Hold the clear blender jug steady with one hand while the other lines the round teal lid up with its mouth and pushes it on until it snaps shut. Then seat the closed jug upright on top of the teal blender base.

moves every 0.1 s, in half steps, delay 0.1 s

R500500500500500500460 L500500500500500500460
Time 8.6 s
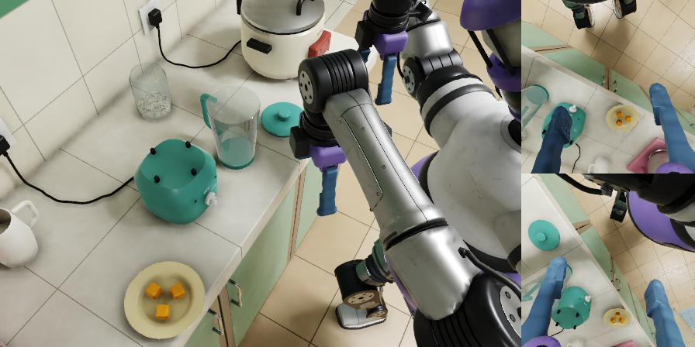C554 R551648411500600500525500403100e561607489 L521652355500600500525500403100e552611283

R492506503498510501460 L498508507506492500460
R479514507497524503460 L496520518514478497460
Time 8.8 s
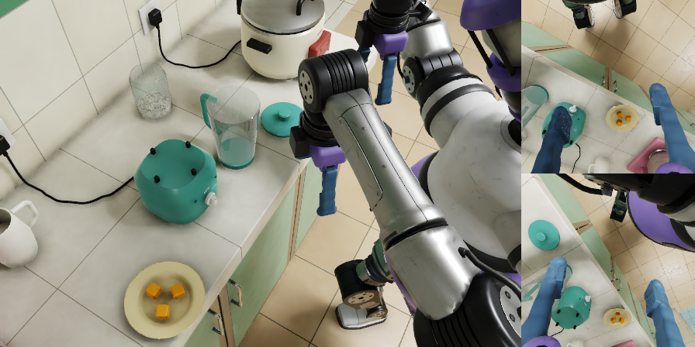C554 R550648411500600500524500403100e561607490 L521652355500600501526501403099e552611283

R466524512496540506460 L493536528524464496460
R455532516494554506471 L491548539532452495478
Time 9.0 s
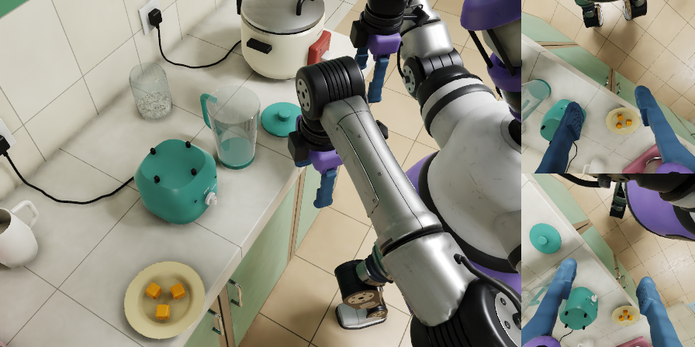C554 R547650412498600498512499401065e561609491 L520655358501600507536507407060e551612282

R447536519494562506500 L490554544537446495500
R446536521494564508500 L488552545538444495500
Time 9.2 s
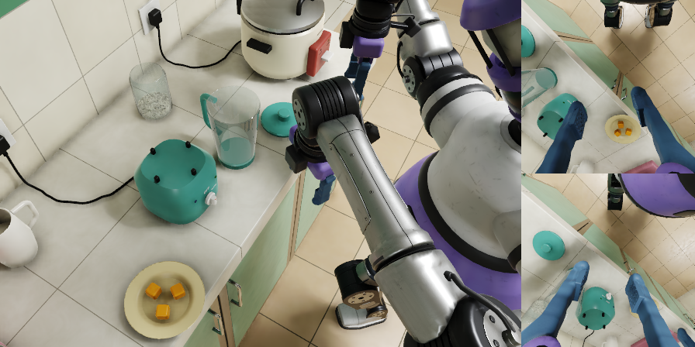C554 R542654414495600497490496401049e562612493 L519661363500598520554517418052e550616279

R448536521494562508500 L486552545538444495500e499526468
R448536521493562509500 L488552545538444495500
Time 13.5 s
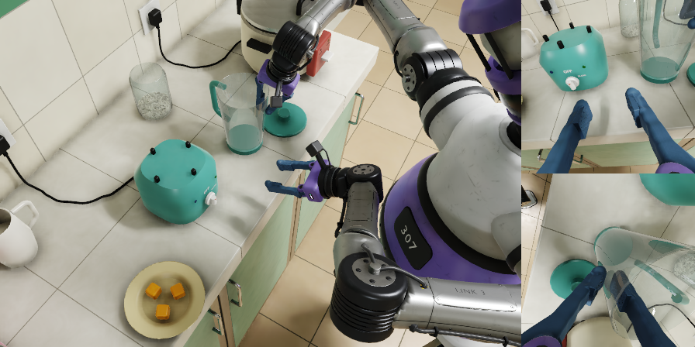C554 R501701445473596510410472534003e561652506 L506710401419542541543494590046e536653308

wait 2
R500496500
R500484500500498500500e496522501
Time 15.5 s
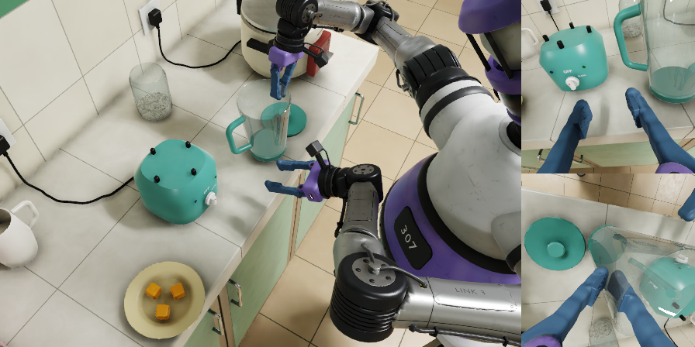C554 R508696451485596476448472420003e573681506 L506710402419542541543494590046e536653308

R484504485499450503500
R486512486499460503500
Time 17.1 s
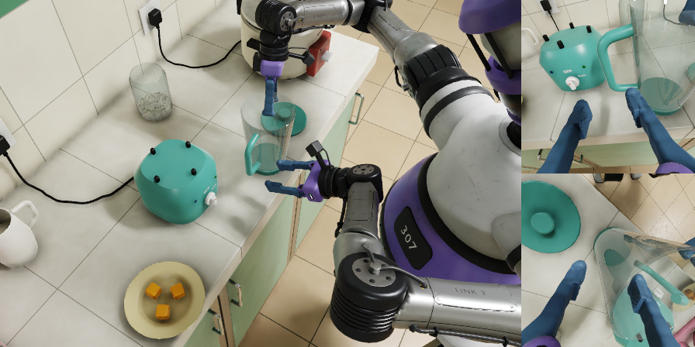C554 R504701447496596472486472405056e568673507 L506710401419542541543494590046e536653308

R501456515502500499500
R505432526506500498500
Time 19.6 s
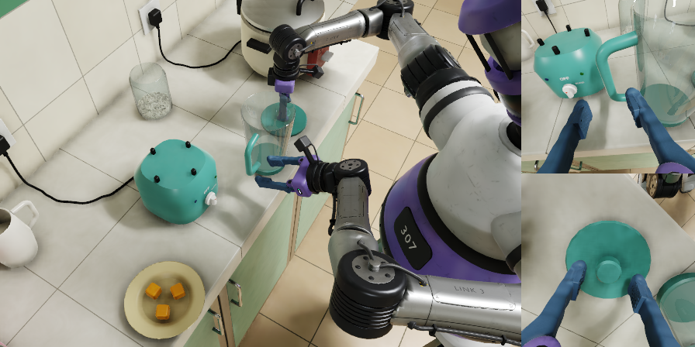C554 R514728470500600500487500401056e585679507 L500710406420543542544494590046e536653310

R500522500 L462500520
R500510500 L471500514
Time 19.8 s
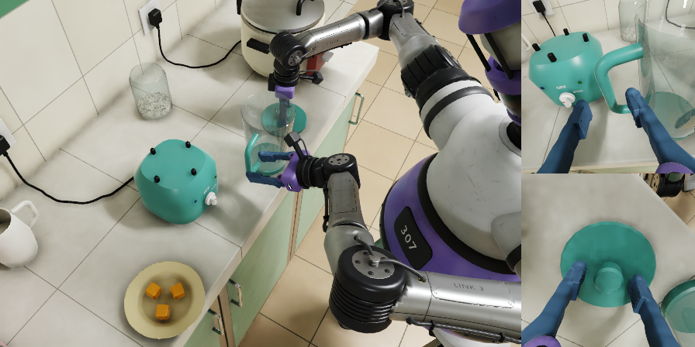C554 R514732470500600500487500401056e585679507 L495710408420543542544494590046e536654312

L479500512
L489498506
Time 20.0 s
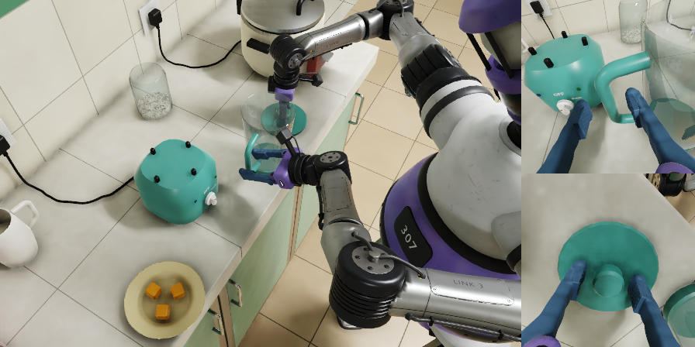C554 R514733470500600500487500401056e585679507 L491710410420543543544493589046e537654313

hold
R500500500
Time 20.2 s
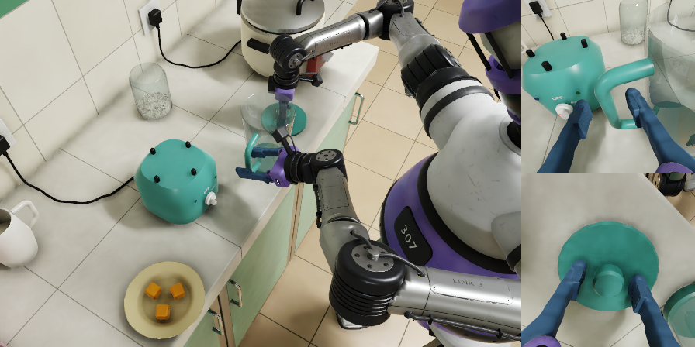C554 R514733470500600500487500401056e585679507 L490710411420543543544493589046e537654314

L500500500
R500500500500500500460 L500500500500500500460
R500500500500500500460 L500500500500500500460
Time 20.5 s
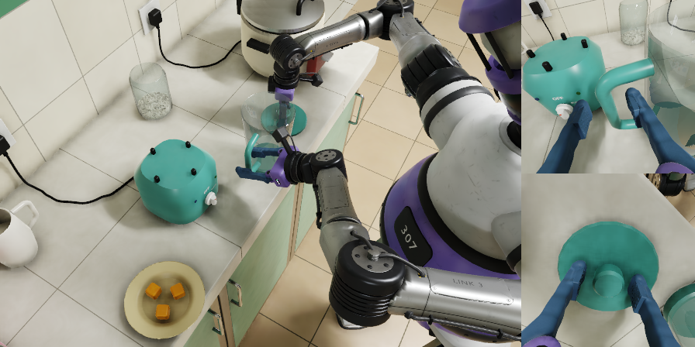C554 R514733470500600500487500401056e585679507 L490710411420543543544493589046e537654314

R500500500500500500460 L500500500500500500460
L500500500500500500460
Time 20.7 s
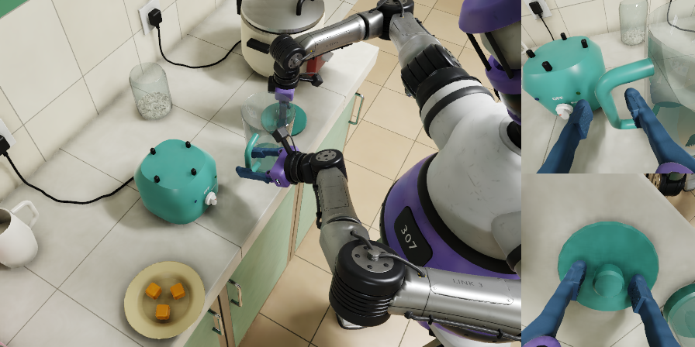C554 R514733470500600500487500401039e585679507 L490710411420543543544493589024e537654314

R500500500500500500461 L500500500500500500476
hold
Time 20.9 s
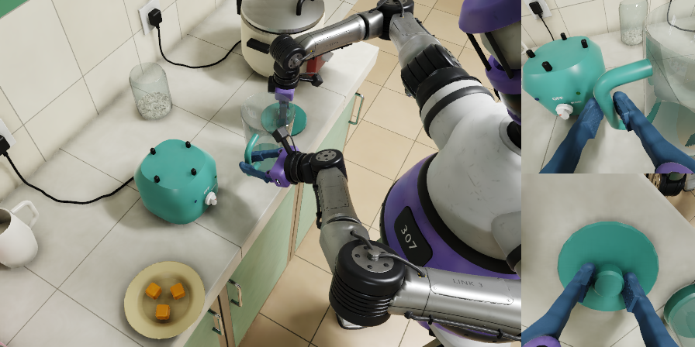C554 R514733470500600500487500401034e585679507 L490710411420543543544493589015e537654314

R500498500
R500484500
R500464500
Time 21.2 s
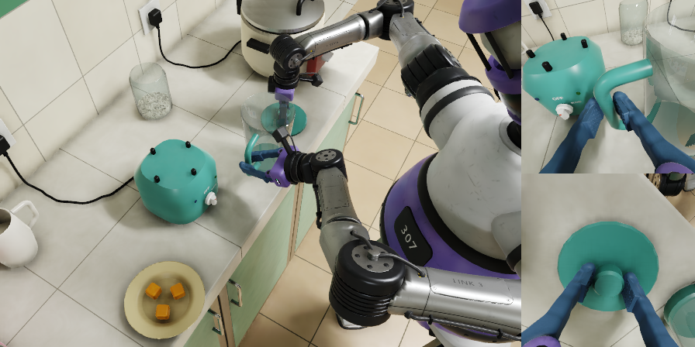C554 R514733470500600500487500401034e585679507 L490710411420543543544493589015e537654314

R500434500
R501408502
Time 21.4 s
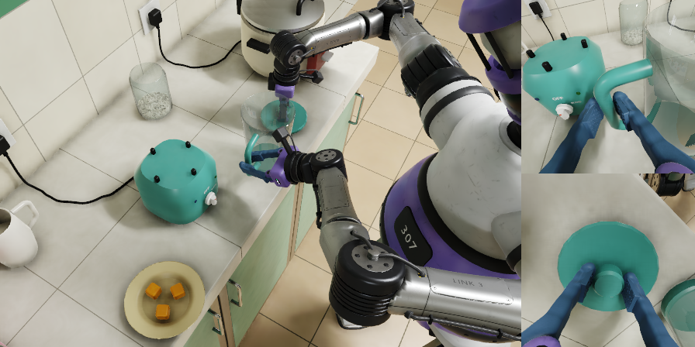C554 R514729470500600500487500401034e585679507 L490710411420543543544493589015e537654314

R501396502
R501396502
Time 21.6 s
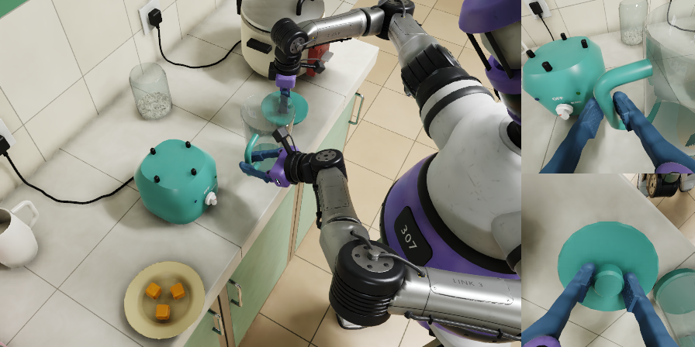C554 R515719470499600500487499401034e584679507 L490710411420543543544493589015e537654314

R499396503
R499398503e464462506
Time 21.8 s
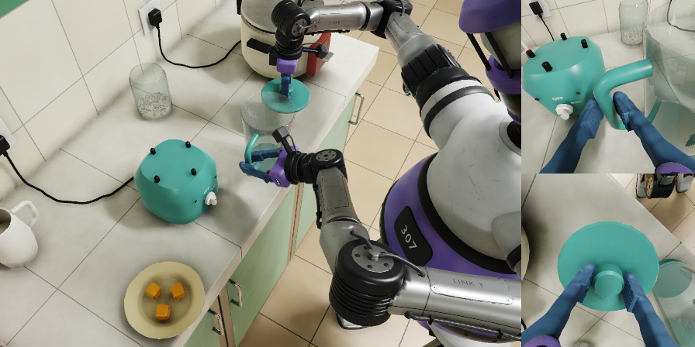C554 R515707470499600500487500401034e581678507 L490710411420543543544493589015e537654314

R499412498e471444508
R497428492e479436507
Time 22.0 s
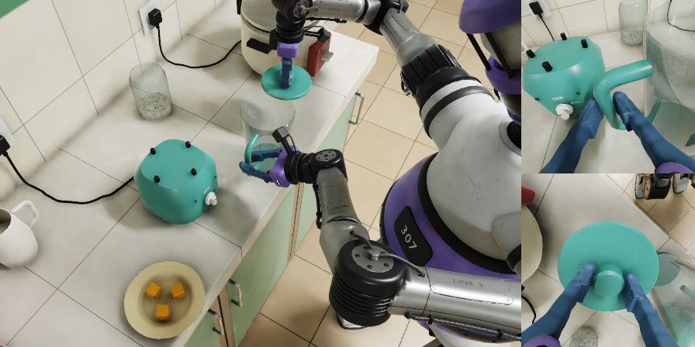C554 R515696471499600500487500401034e578674508 L490710411420543543544493589015e537654314

R495436485e479438505
R485450457
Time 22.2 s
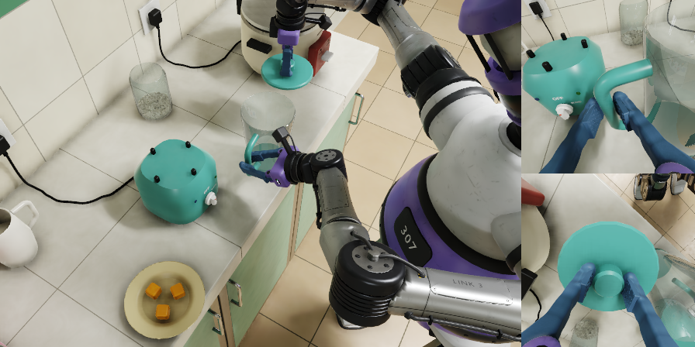C554 R514688470500600500487500401034e575667509 L490710411420543543544493589015e537654314

R475468424
R468484405
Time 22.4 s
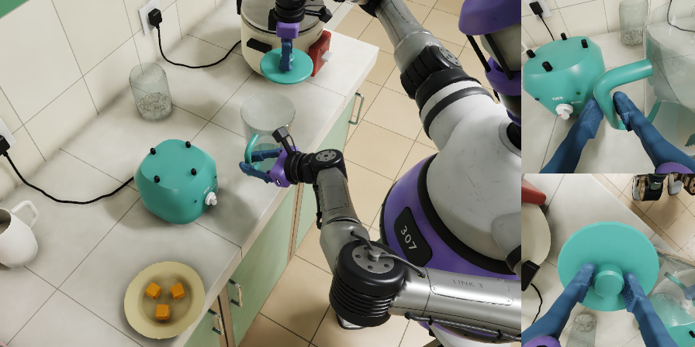C554 R513682466500600500487500401034e571662509 L490710411420543543544493589015e537655314

R469498401
R471506406
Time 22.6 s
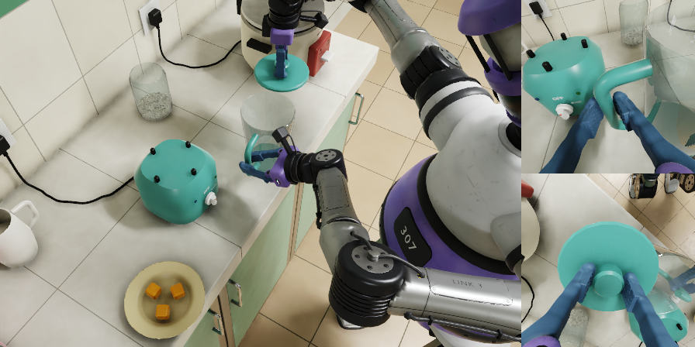C554 R510680455500600500487500401034e562656507 L490710411420543543544493589015e537654314

R472508416e446430468
R478510433
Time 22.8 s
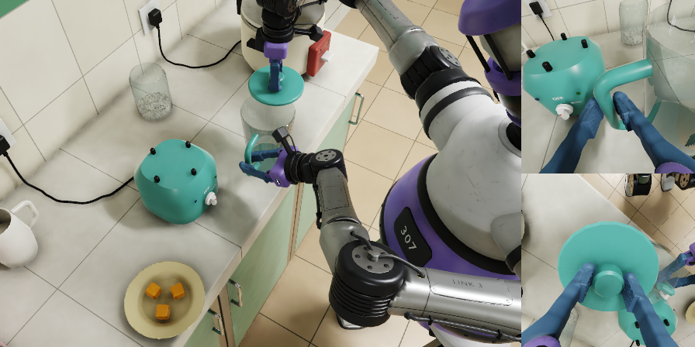C554 R506681445500600501487501401034e554651503 L490710411420543543544493589015e537655314

R481510447
R489510470
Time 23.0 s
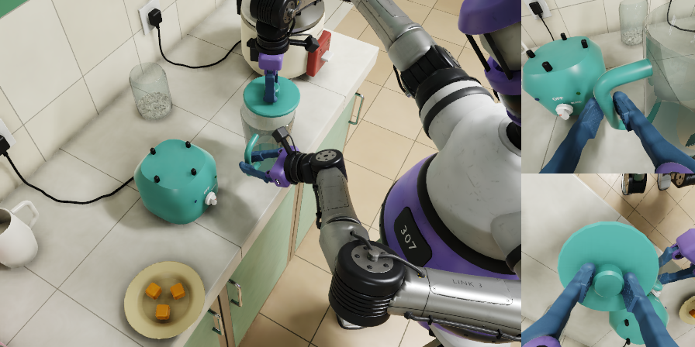C554 R504681437500600500487500401034e549644500 L490710411420543543544493589015e537654314

hold
hold
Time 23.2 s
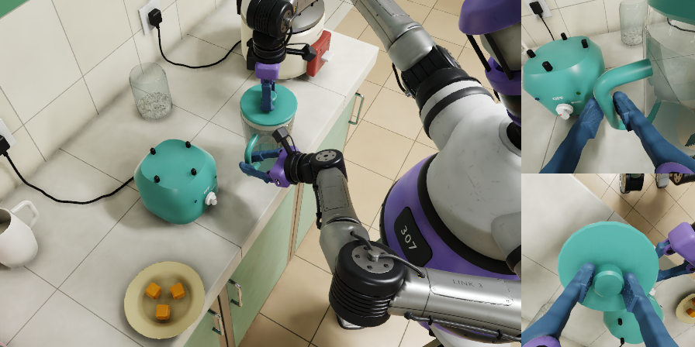C554 R503683433500600500487500401034e547641499 L490710411420543543544493589015e537654314

hold
R499504498
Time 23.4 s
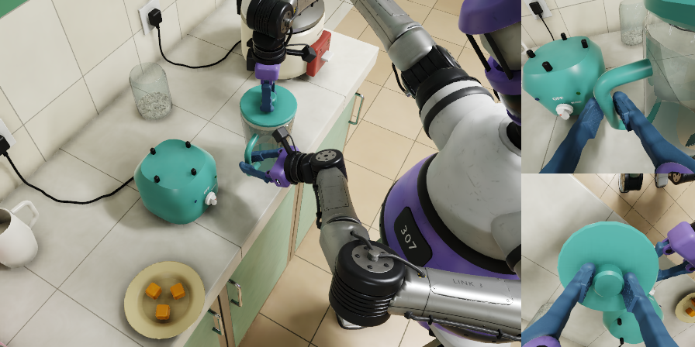C554 R503683433500600500487500401034e547641499 L490710411420543543544493589015e537654314

R499510498
R500514500
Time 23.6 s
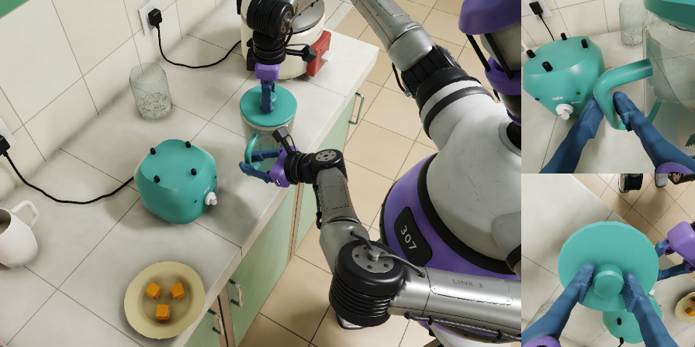C554 R503683433500600500487500401034e547642499 L490710411420543543544493589015e537654314

R500516500
R500516500
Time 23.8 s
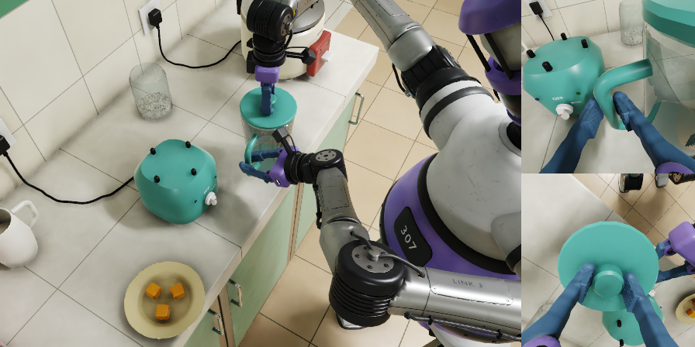C554 R503685433500600500487500401034e547642499 L490710411420543543544493589015e537654314

R500516500
R500522500
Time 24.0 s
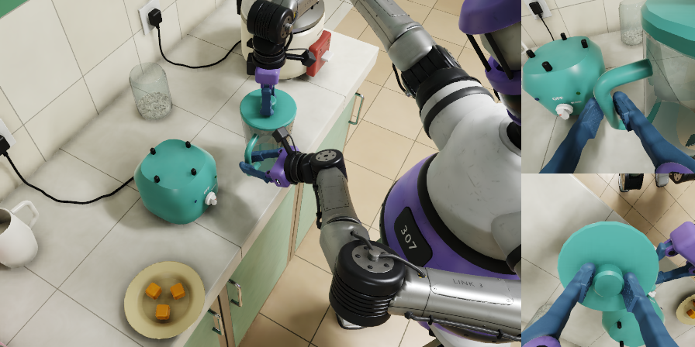C554 R503685433500600500487500401034e547642499 L490710411420543543544493589015e537654314

R500526500
hold
